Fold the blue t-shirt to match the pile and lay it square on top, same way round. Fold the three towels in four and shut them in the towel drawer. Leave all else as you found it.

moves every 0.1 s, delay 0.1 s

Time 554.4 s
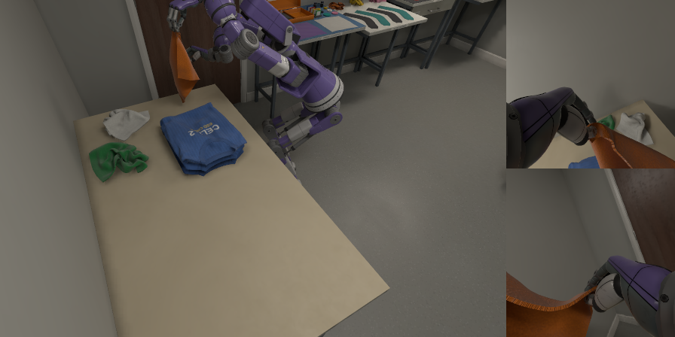C547 R413677607422545456439463570000t517544622i521558625m504557624r487554622e468650682 L421622567473594478570535562002t515458622i520441625m504440625r487445622e493632550

R500480523513494496500 L503501500500508501500
R500480521513494496500e515491530 L503502500499508501500
R500480520513493496500e514497529 L503502500499508501500
R499478519513493496500e512501526 L504502500499508501500
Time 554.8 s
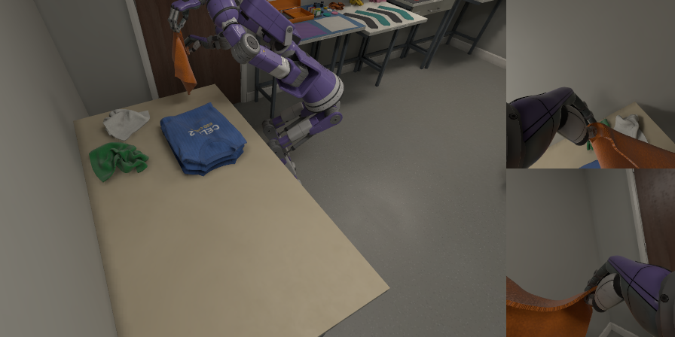C547 R414670616429557458431455557000t517544622i521558625m504557624r487554622e475644695 L422623567469593481576537553002t515458622i520441625m504440625r487445622e494634545

R500476518512493496500e512501524 L503502501500507500500
R500475517512494496500e511500520 L503502500500507500500
R500474517513493496500e510501517 L503502500500508501500
R501474515513493496500e508501513 L504502500499508501500
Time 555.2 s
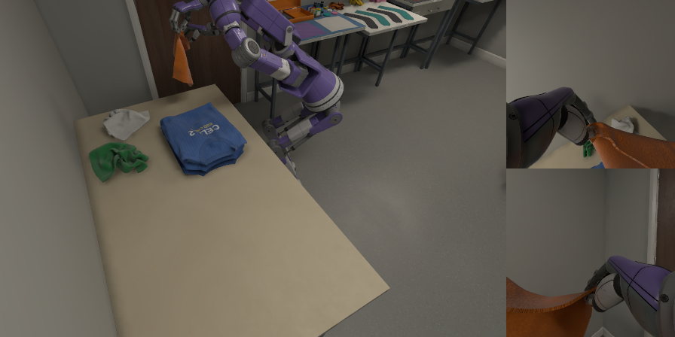C547 R414662623436567462424451543000t517544622i521558625m504557624r487554622e480644705 L423623567466593483581538546002t516458622i520441625m504440625r487445622e495636540

R501473514513493496500e506500509 L503502500499508501500
R501473513513494496500e504498505 L503502500500508501500
R501473511513494497500e502498501 L503502500500508501500
R502473509513493497500e501497498 L503502500499508500500e505504489
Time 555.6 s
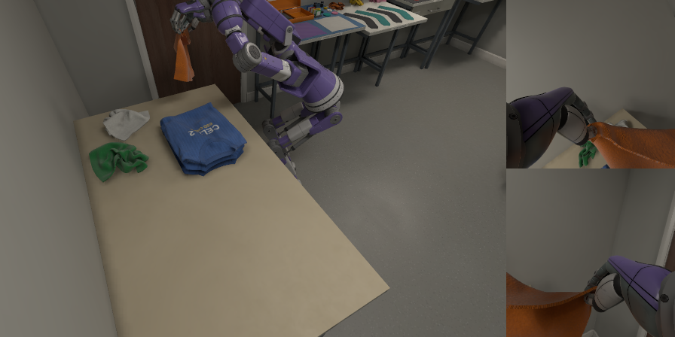C547 R415650630444578471417450524000t517545622i521558625m504557624r487554622e482644709 L424624567463592487585540534002t516458622i520441625m504440625r487445622e496639535

R502472509513493496500e499497496 L503502500499508500500
R502471509513493496500e498494492 L504501500500508501500
R502473507513494496500e498492490 L503502500500508501500
R502473506512494497500e496493488 L502502500500507501500
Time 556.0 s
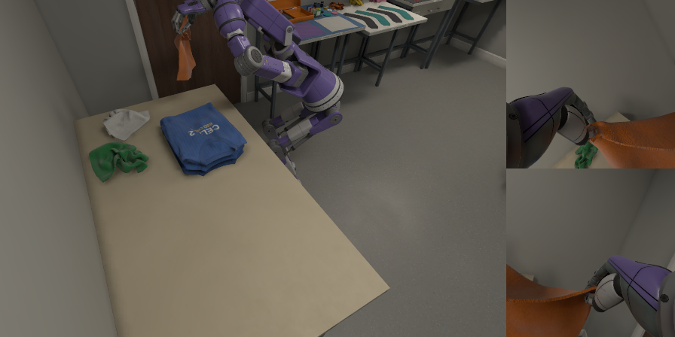C547 R416639634451585481413452507000t517545622i521558625m504556624r487554622e482643708 L426625568461591490588541524002t516458622i520441625m504440625r487445622e498641531

R502477504510495498500e495495487 L502502500499506501500
R501481504508496498500e495495487 L502501500499505501500
R501484502507496498500e497494489 L502501499500504500500
R501488502506497498500e498495491 L502501500500503500500
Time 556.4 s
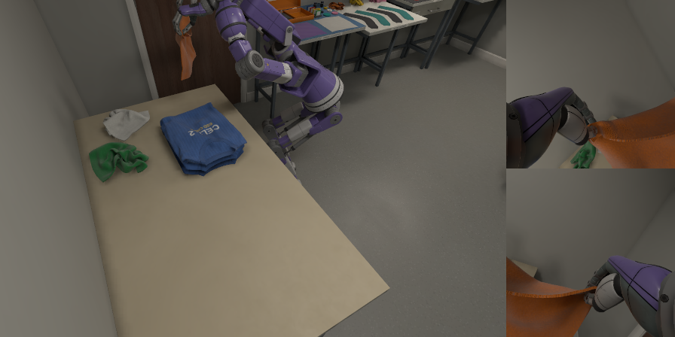C547 R417630637456589490411455493000t517545622i521558625m504556624r487554622e481640703 L426626568458591493589542516002t516458622i520441625m504440625r487445622e499643528

R501492501504498499500e497498492 L501501500500503500500
R500496501
R500498500
hold
